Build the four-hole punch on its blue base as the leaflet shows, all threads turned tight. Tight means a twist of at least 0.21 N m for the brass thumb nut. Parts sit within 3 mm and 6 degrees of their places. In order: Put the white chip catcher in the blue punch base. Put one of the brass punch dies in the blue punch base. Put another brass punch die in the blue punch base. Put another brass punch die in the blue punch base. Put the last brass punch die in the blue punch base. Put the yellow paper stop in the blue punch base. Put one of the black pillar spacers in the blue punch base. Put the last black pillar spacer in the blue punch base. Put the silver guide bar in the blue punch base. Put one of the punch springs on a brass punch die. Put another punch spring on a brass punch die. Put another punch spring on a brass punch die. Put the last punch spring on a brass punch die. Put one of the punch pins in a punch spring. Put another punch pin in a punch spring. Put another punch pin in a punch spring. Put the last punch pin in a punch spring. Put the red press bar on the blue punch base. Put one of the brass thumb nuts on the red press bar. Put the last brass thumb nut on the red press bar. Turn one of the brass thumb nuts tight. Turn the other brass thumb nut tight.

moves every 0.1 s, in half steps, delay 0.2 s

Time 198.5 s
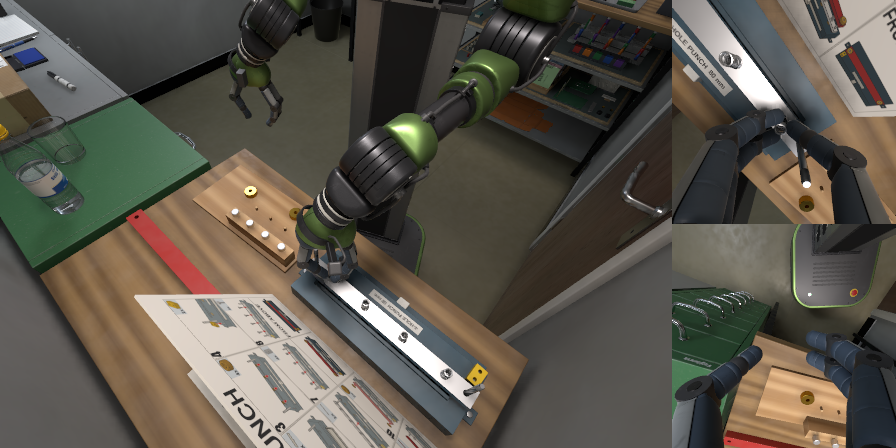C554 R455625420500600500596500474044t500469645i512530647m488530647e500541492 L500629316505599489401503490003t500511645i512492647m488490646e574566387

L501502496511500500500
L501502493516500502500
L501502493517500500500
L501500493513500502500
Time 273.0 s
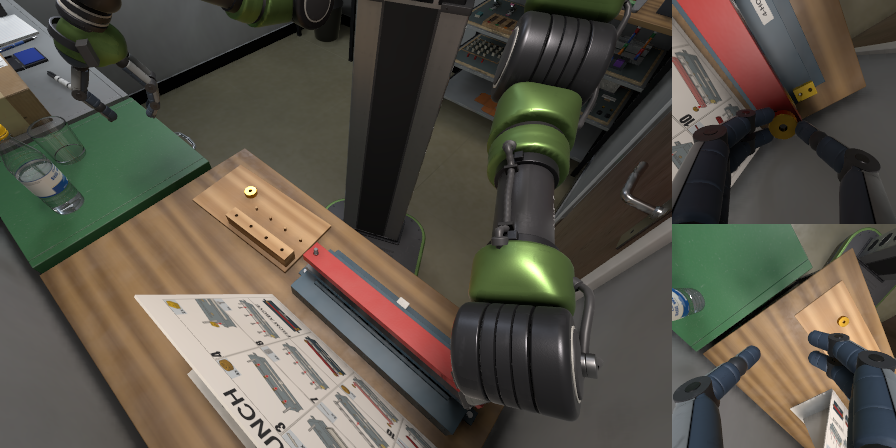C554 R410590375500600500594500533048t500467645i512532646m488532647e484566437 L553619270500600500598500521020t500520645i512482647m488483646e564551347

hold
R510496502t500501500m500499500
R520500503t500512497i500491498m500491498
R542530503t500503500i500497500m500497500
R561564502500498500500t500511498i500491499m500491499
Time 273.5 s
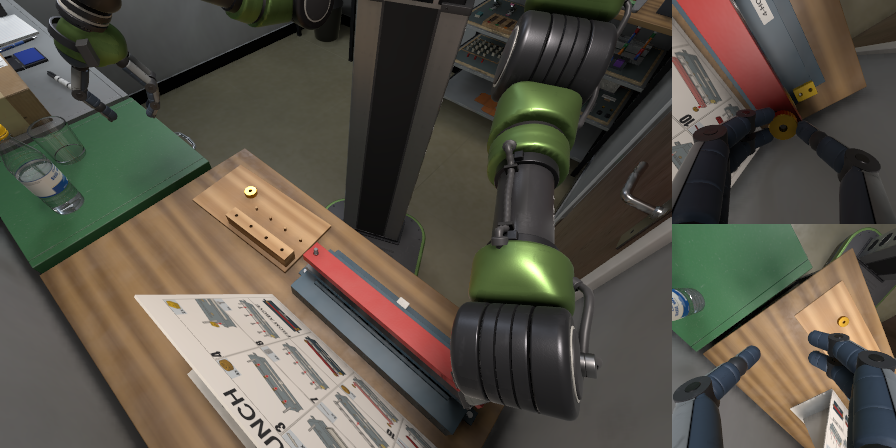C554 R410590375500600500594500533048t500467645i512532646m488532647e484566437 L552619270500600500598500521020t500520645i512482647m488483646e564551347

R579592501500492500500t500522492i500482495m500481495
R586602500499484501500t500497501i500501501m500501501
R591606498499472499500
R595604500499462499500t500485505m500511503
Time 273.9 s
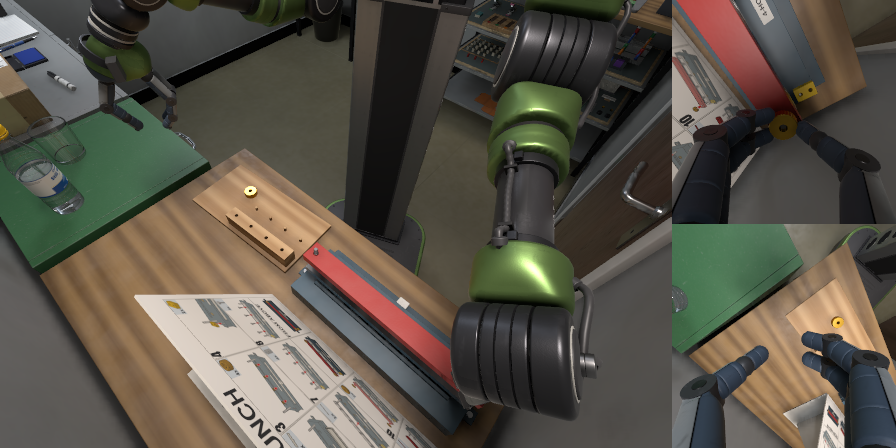C554 R418598375500600500594500534025t500480643i512523645m488522645e489565444 L552619270500600500598500521020t500520645i512482647m488483646e564551347

R596602501499452499500i500505501
R599600504499446499500
R599600510499444499500
R593598512497446500500
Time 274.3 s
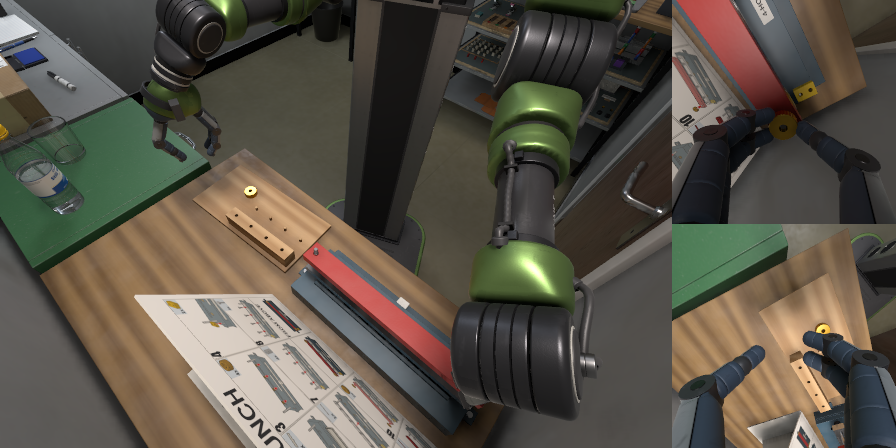C554 R433615375500600500586500551038t500472645i512528647m488527647e494562457 L552619270500600500598500521020t500520645i512482647m488483646e564551347

R573586512497456500500
R551570509499470499500
R528544506500484500500
R514524503500492500500
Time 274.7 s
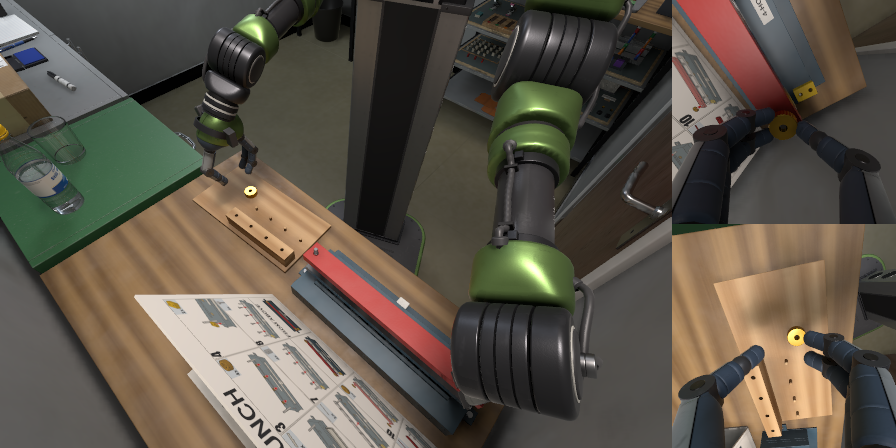C554 R447630376500600500569500572039t500471646i512528647m488528647e493558467 L552619270500600500598500521020t500520645i512482647m488483646e564551347

hold
hold
hold
hold
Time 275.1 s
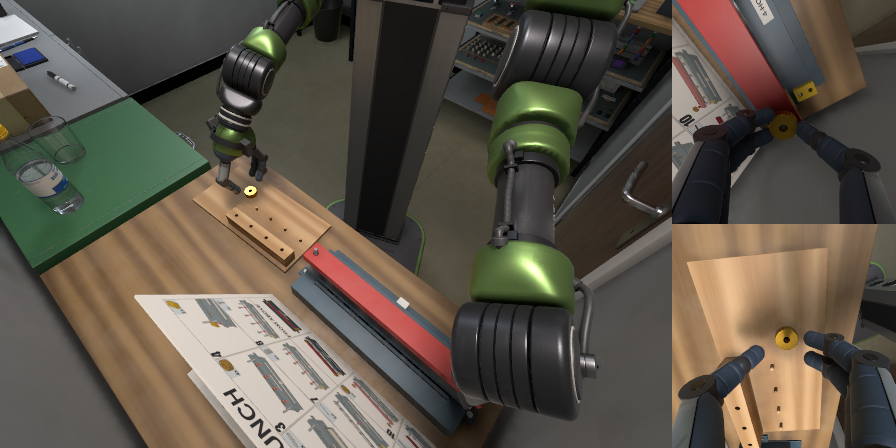C554 R451637377500600500561500579039t500471646i512528647m488528647e492558468 L552619270500600500598500521020t500520645i512482647m488483646e564551347

R503516500
R503532500500498500500
R503542500
R501540499
R500528500
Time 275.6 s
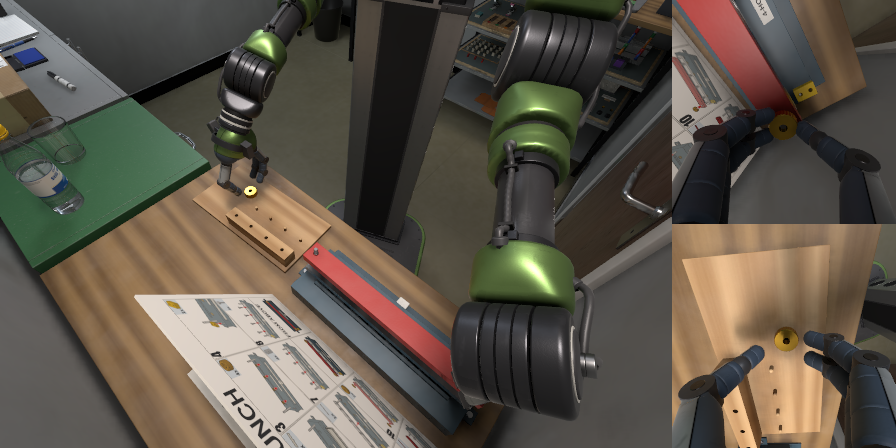C554 R452639377500600500561500579039t500471646i512528647m488528647e491558468 L552619270500600500598500521020t500520645i512482647m488483646e564551347

hold
hold
R501502501
hold
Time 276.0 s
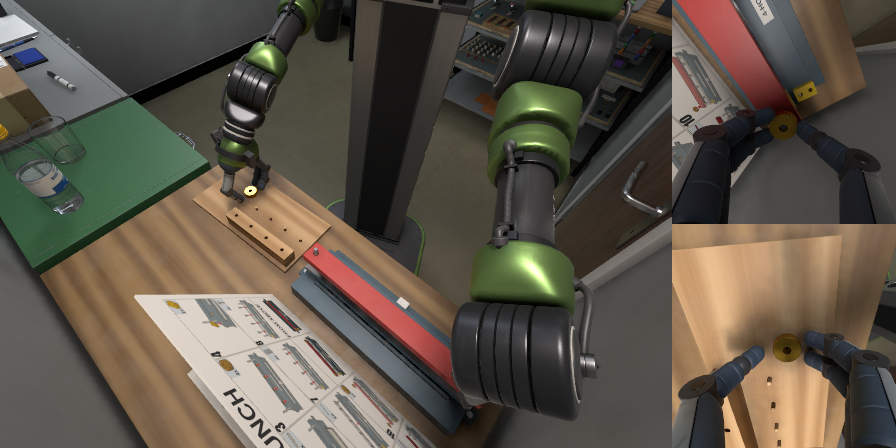C554 R452645376500600500560500580039t500471646i512528647m488528647e491559466 L552619270500600500598500521020t500520645i512482647m488483646e564551347

hold
Rt500505500i500495500m500495500
hold
Rt500505500i500495500m500495500
Rt500505500i500495500m500495500
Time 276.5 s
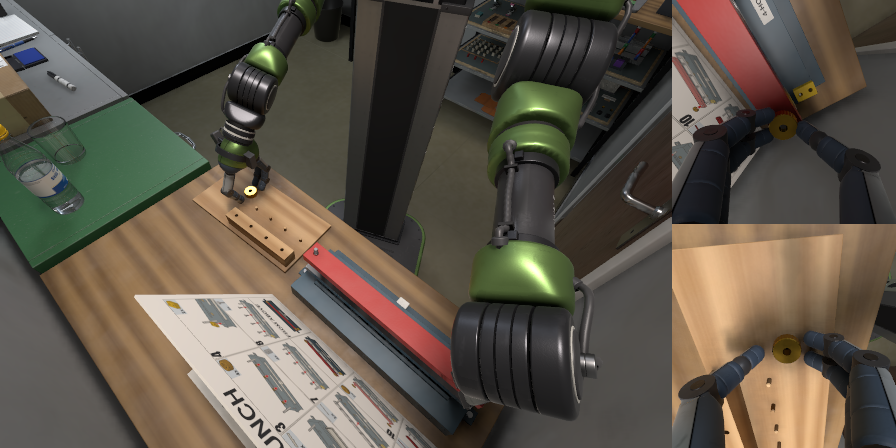C554 R452645376500600500560500580038t500472646i512527647m488527647e491559466 L552619270500600500598500521020t500520645i512482647m488483646e564551347

Rt500505500i500495500m500495500
Rt500505500i500495500m500495500
Rt500505500i500495500m500495500
Rt500501500i500499500m500499500
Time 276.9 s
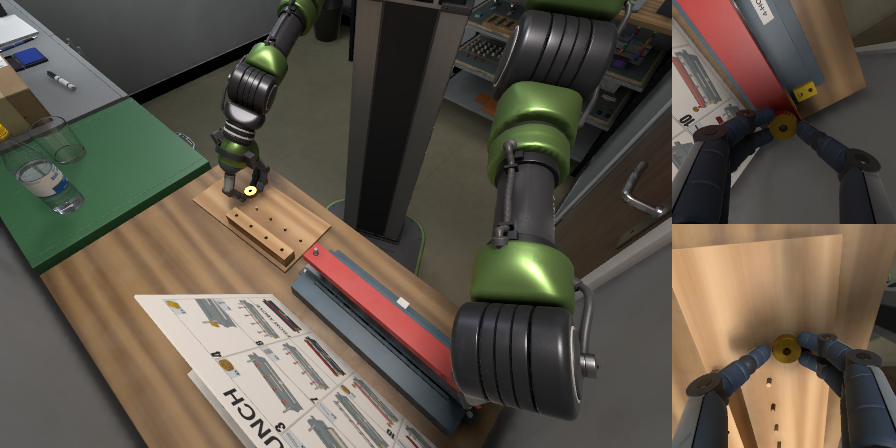C554 R452645376500600500560500580026t500478646i512521647m488521647e491559466 L552619270500600500598500521020t500520645i512482647m488483646e564551347

Rt500504498i500497499m500497499
Rt500508497i500495498m500495498
Rt500510496i500493497m500493497
Rt500509497
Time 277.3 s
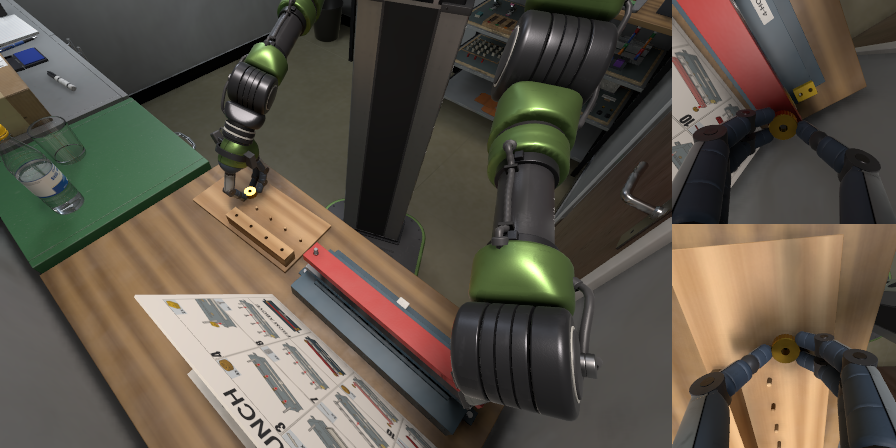C554 R452645376500600500560500580023t500480646i512520647m488519647e491559466 L552619270500600500598500521020t500520645i512482647m488483646e564551347

R501494499i500493498m500493498
R501484499
R511472489500496500500
R527462473500492500500
R544452451500486500500
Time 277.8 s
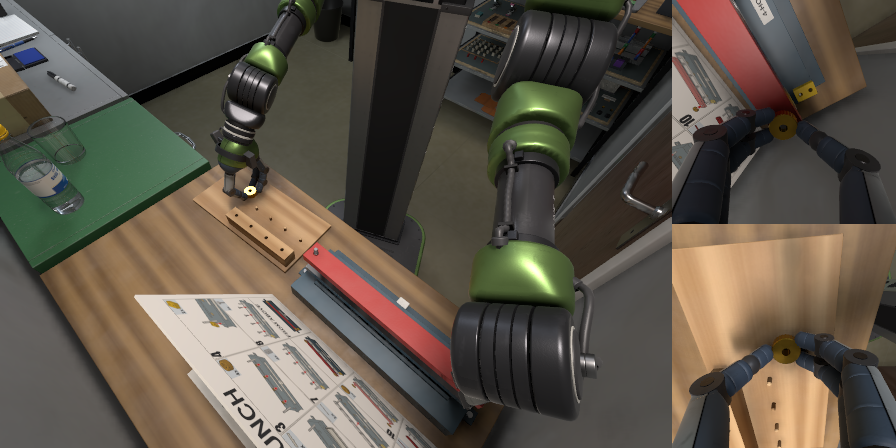C554 R452645376500600500560500580020t500481645i512519646m488519646e491559466 L552619270500600500598500521020t500520645i512482647m488483646e564551347

R560444433500480500500
R570440420500476500500
R576438415499476499500
R577438410499474499500
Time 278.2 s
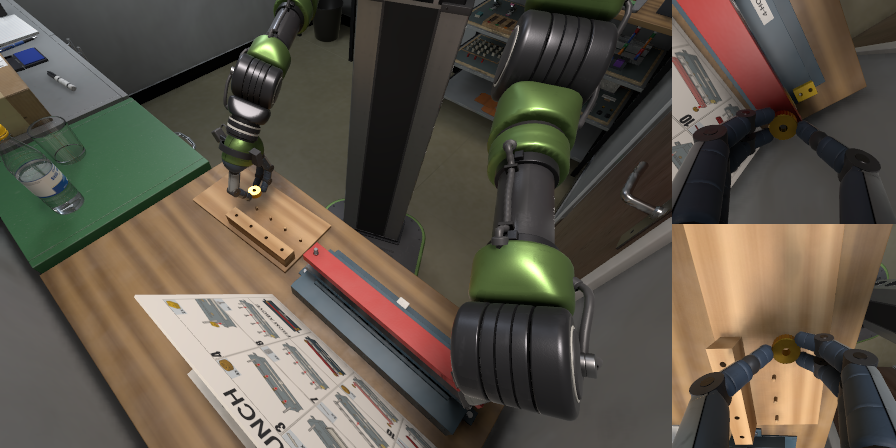C554 R457637370499600500555500584020t500481645i512519647m488519647e485560466 L552619270500600500598500521020t500520645i512482647m488483646e564551347

R577436410500474497500
R576438409501472499500
R575438408501472499500
R572442405500470500500
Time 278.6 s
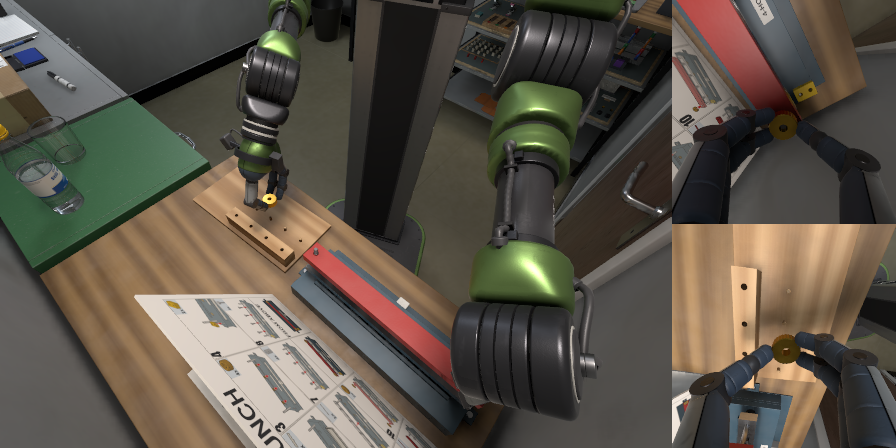C554 R469627355500600500542500591020t500481645i512519647m488519647e478563457 L552619270500600500598500521020t500520645i512482647m488483646e564551347

R572446402499466499500 Lt500492498i500508497m500505499
R572452402499464499500
R572458399499462499500
R563474410500466500500
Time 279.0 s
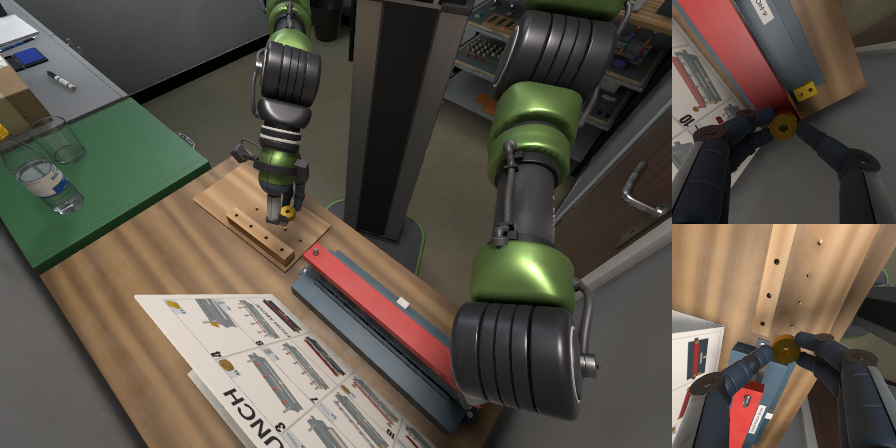C554 R481618340500600500527500596020t500481645i512519647m488519647e476566442 L552619270500600500598500521020t500520645i512482647m488483646e564551347

R547494431500472500500
R530506457500482500500
R516506479499490499500
hold
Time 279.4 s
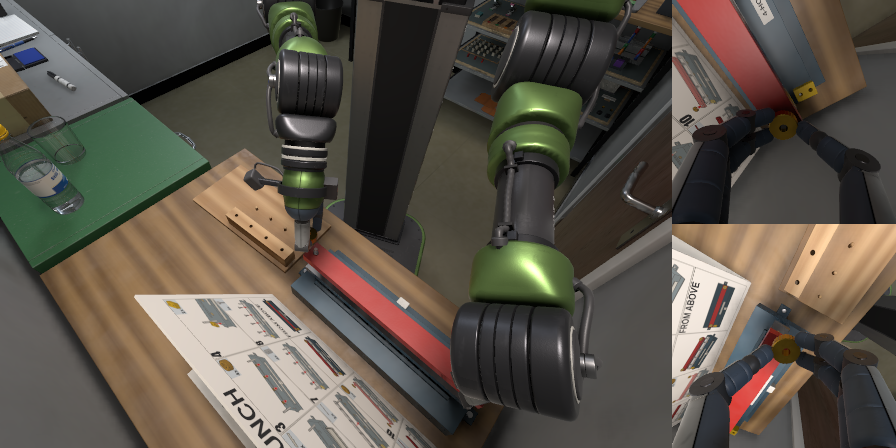C554 R492614325500600500507500600020t500481645i512519647m488519647e478567427 L552619270500600500598500521020t500520645i512483647m488483646e564551347

hold
hold
hold
hold
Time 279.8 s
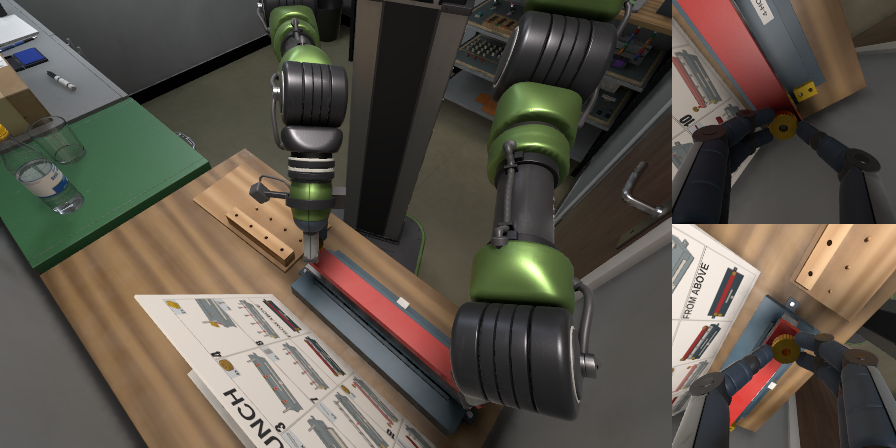C554 R494614322500600500503500600020t500481645i512519647m488519647e479567424 L552619270500600500598500521020t500520645i512483646m488483646e564551347

hold
R500500503
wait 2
R500502503
R503506503
R503508503
R503510503
R501510501
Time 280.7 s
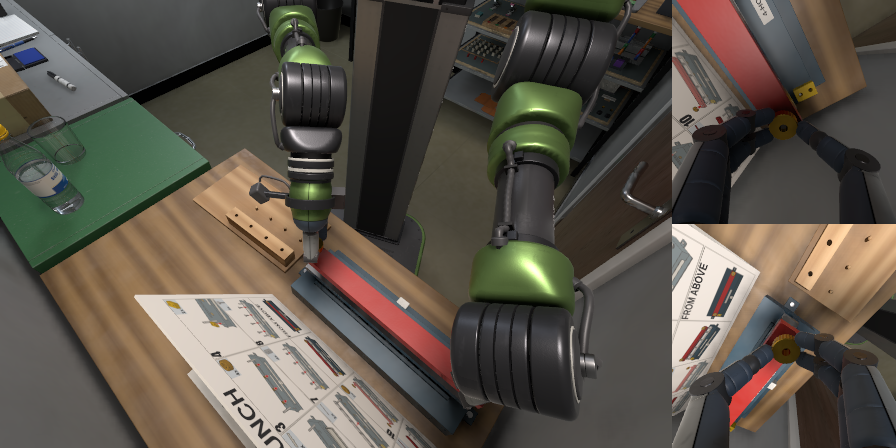C554 R493615322500600500503500600020t500481645i512519647m488519647e479567425 L552619270500600500598500521020t500520645i512483646m488483646e564551347

R501510501
R500510500
R499510501
hold
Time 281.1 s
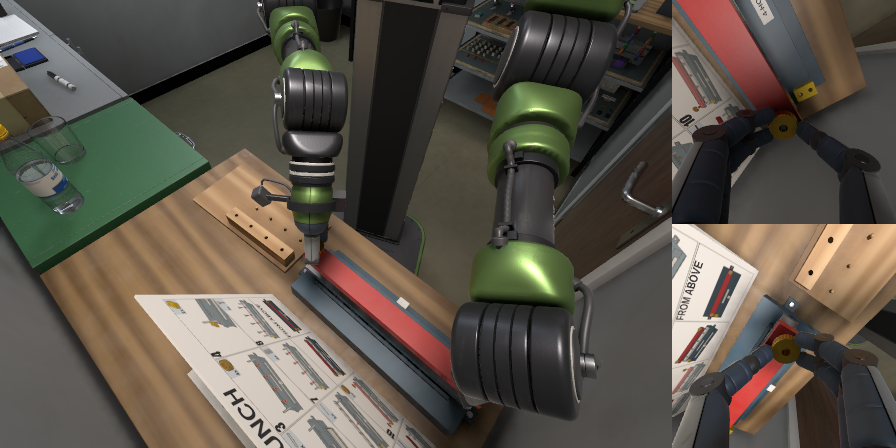C554 R494617322500600500503500600020t500481645i512519647m488519647e479567425 L552619270500600500598500521020t500520645i512483646m488483646e564551347

hold
R501500501
hold
hold
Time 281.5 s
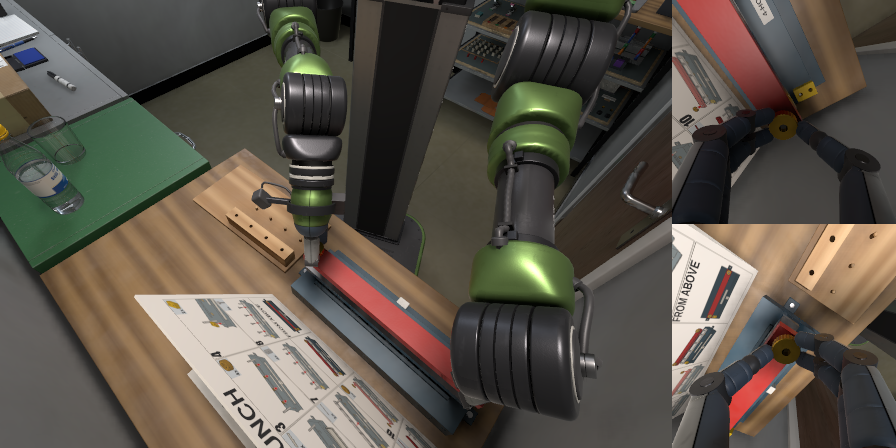C554 R494618322500600500503500600020t500481645i512519647m488519647e479567425 L552619270500600500598500521020t500520645i512483647m488483646e564551347

R501502501
R501504501
R501506501
R500506500
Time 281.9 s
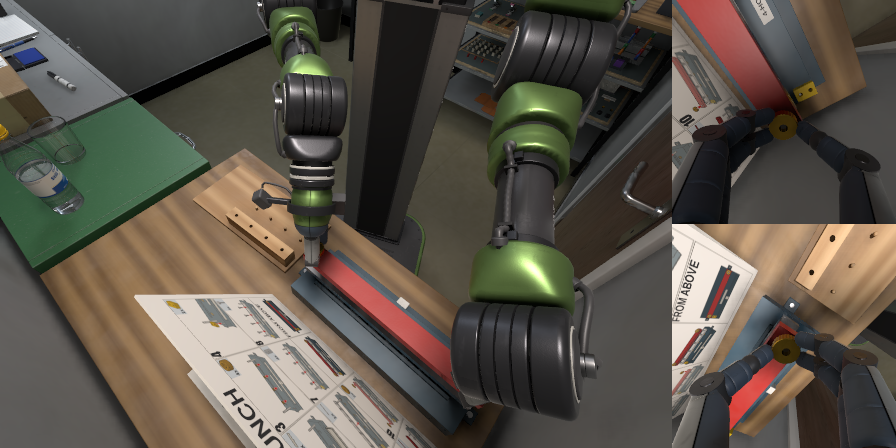C554 R494618322500600500503500600020t500481645i512519647m488519647e479567425 L552619270500600500598500521020t500520645i512483647m488483646e564551347

hold
R499504501
hold
hold
R499502501500516500500 L500504500500514500500
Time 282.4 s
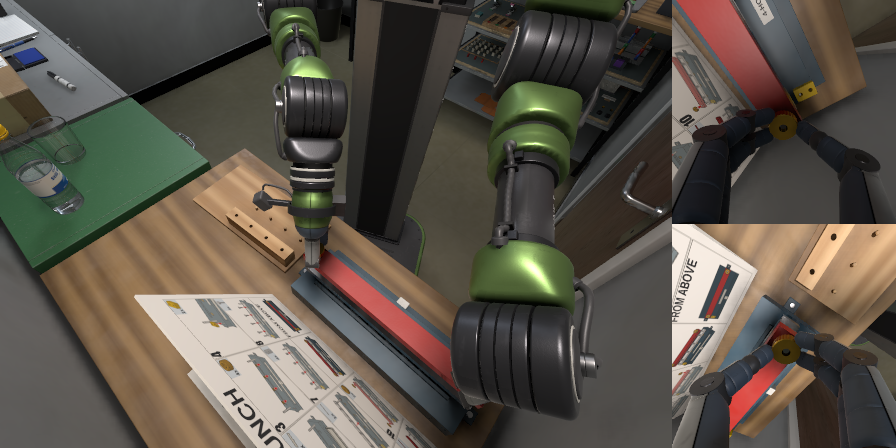C554 R494619322500600500503500600020t500481645i512519647m488519647e479567425 L552619270500600500598500521020t500520645i512482647m488483646e564551347

R499502501500534500500 L500504500500532500500
R499502501500558500500 L500504500500558500500
R499504501500578500500 L500502500500578500500
R499504501500592500500 L500502500500590500500
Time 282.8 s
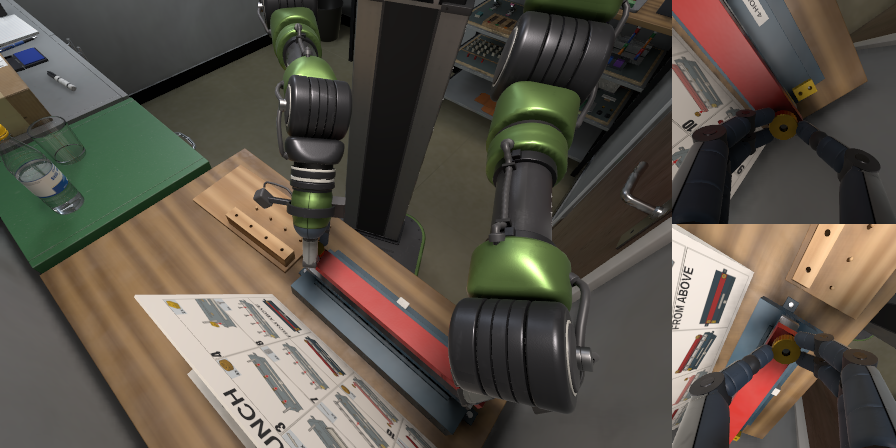C554 R494619322501600500514500599020t500481645i512519646m488519647e479567425 L552619270500600500599500511020t500520645i512483646m488483646e564552348

R499502501500598500500 L501504499500596500500
R499502501500602503500 L501504499500598500500
R499502501500602503500 L500504500499598499500
R499502501500602503500 L500502500499598499500
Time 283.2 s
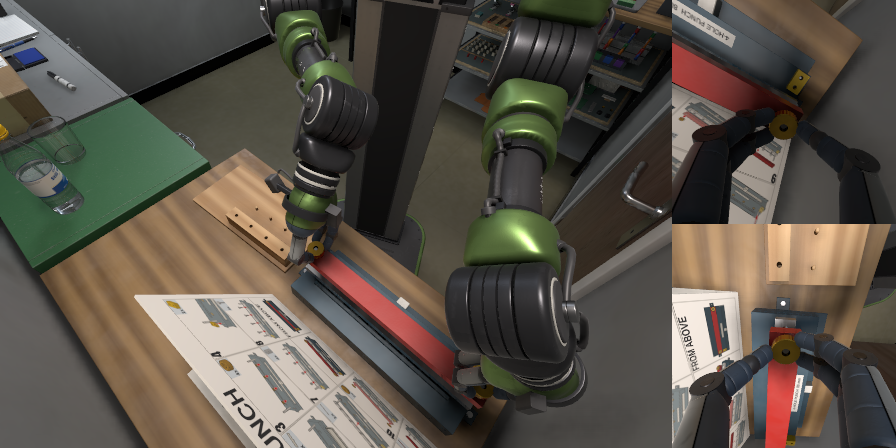C554 R494619322501600500559499581020t500481645i512519646m488518647e480566421 L552619270500600501593501463020t500520645i512482646m488483646e567556355

R499502501499602501500 L500502500497600500500
R499502501500602500500 L500502500497600500500
R499502501501600501500 L500502500497598500500
R499502501501592501500 L500502500497590500500
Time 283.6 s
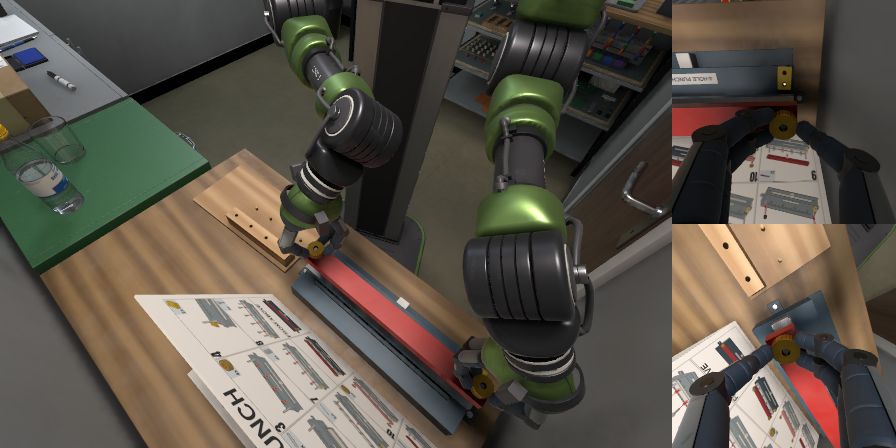C554 R493619322501600500590500543020t500481645i512519646m488518647e483565413 L552619270500600501566501425020t500520645i512482646m488483646e570560363

R499502501501580501500 L499502499497578500500
R499502501501554501500 L499502499497552500500
R499502499501530501500
R499502499 L500502500499512501500
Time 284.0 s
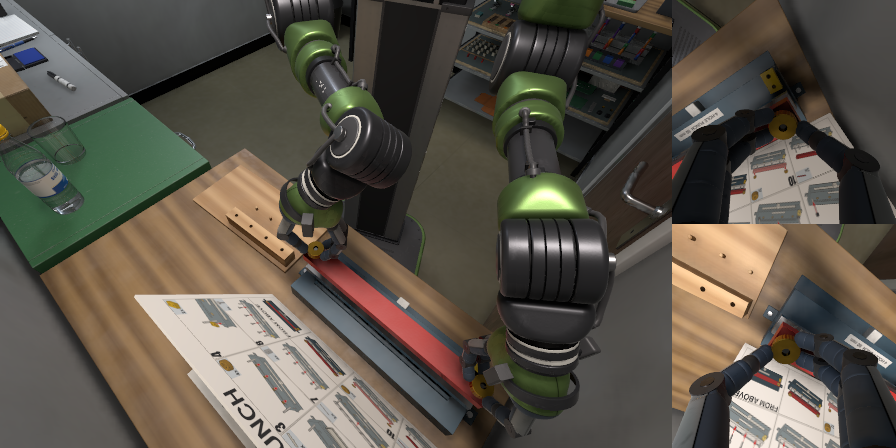C554 R493619323500600500599500489020t500481645i512519646m488518647e486563404 L552619270500600500516500401020t500520645i512482646m488483646e574563369

hold
hold
hold
hold
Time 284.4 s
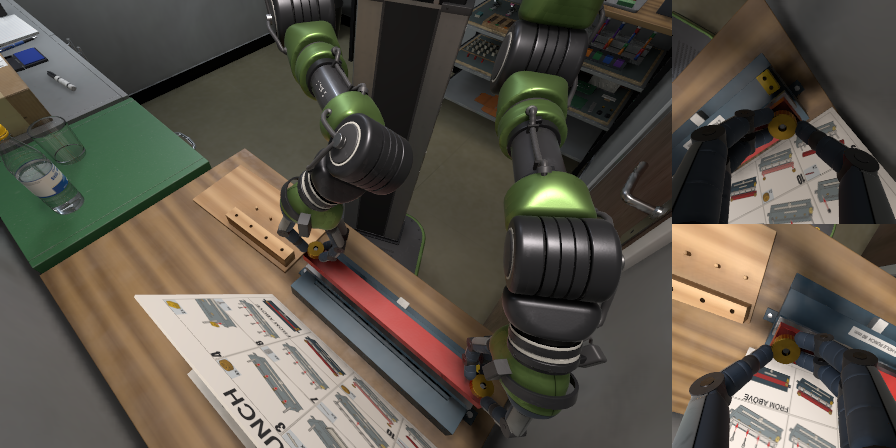C554 R493619323500600500598500480020t500481645i512519646m488518647e486562402 L552619269500600500508500400020t500519645i512481647m488482647e575563370

R500498500497498497500t500504499i500496499m500496499 L500498500503498500500t500496499i500504499m500503499
R499494501497494494500t500501500i500499500m500499500 L500494500506492500500t500501500i500501500m500501500
R499494501497478494500t500499500i500502500m500502500 L500494500506476500500t500502500i500499500m500498500
R500496500500458497500t500497500i500503500m500503500 L501496501503456500500t500503500i500497500m500497500
R501496501501430499500i500503500m500503500 L500496503501428499500t500503500
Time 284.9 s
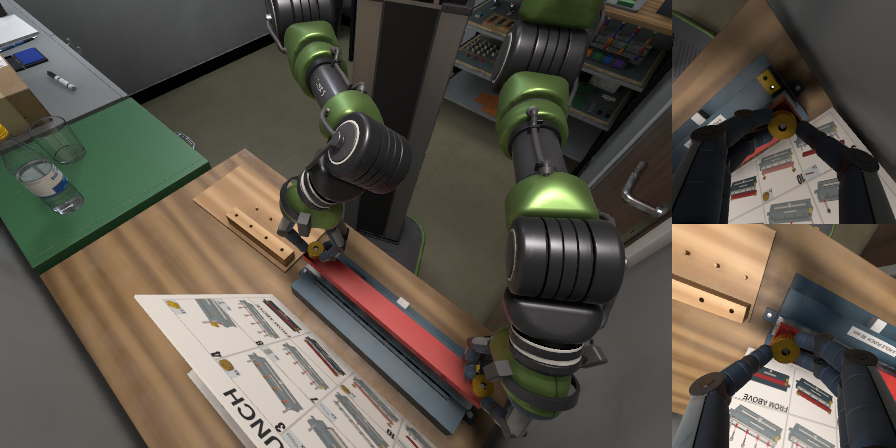C554 R493619323501600500598499481021t500480645i512519647m488518647e486562402 L552619269499600501510501400021t500520645i512481647m488482647e575563369

R501498501500408500500 L500496503500402500500t500502500m500498500
R500500503500392500500t500499500i500501500 L500496503500386500500i500499500
R499498501497386500500m500502500 L500496503499378499500m500498500
R499498501497384500500t500499500 L501496501499376499500
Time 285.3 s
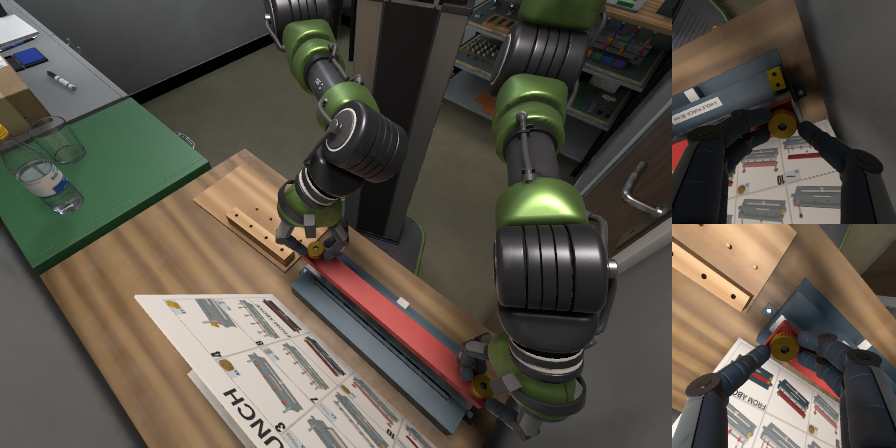C554 R494619322503600501599497514027t500477645i512522647m488521647e485564407 L552619269498600503542504409027t500523645i512478647m488479647e572562366

R499498501497384500500 L501498501500374497500
R499500501499382501500t500499500 L501498501500374497500
R500498503499384501500 L500498503500378497500
R499498501497394500500 L501496501500388497500
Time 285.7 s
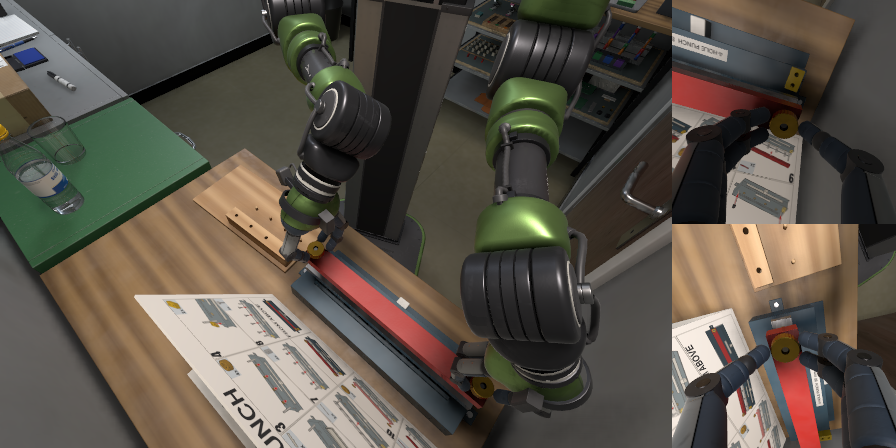C554 R494619322503600502576497565029t500477645i512523647m488523647e482566417 L552618270497600502586504449029t500524645i512478647m488477647e568558358

R500498500497410500500 L501496501501402499500
R500498500497438500500 L503496503501434499500
L501496504500464500500
L501498504
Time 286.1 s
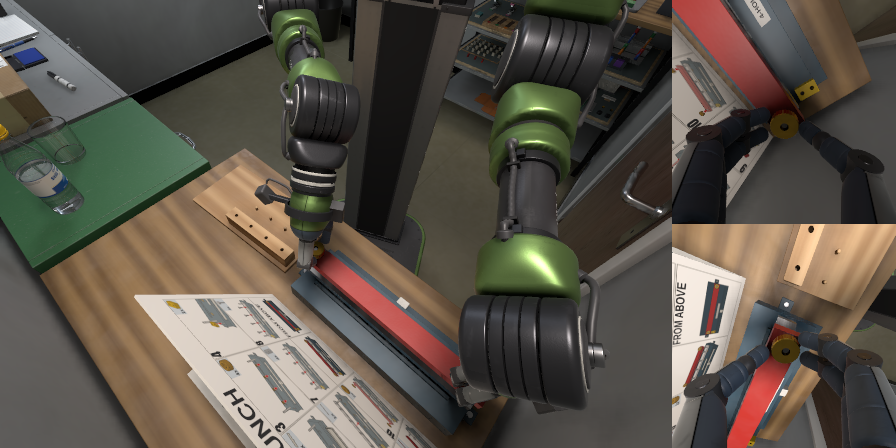C554 R494619322501600503517497598030t500476645i512523647m488523647e479566423 L552619270497600499598503520029t500524645i512478647m488477647e565552348

hold
hold
hold
R499500504500502500500t500505500i500495500m500494500 L500498500500504500500t500495500i500506500m500506500
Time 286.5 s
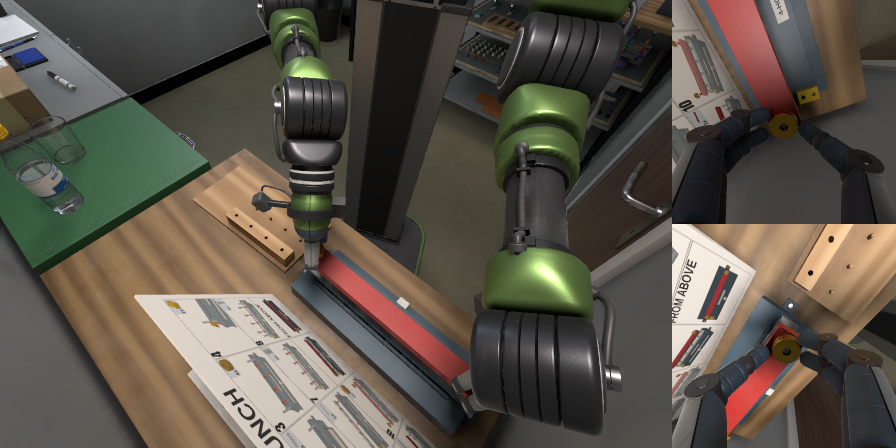C554 R494619322500600503503497600030t500476645i512523647m488523647e479567424 L552618270497600499594503535029t500524645i512478647m488477647e565551346

R499500504500506500500 L499498501500506500500
R499498504500510500500t500505500i500494500 L499498501500510500500
R500498503500516500500t500501500i500494500m500499500 L499498501500518500500t500501500i500501500m500506500
R500498503500532500500t500503499i500498499m500497499 L499500501500534500500t500499499i500502499m500501499
R499500501500554500500t500507498i500496498m500494498 L499500501500556500500t500495499i500504499m500503499
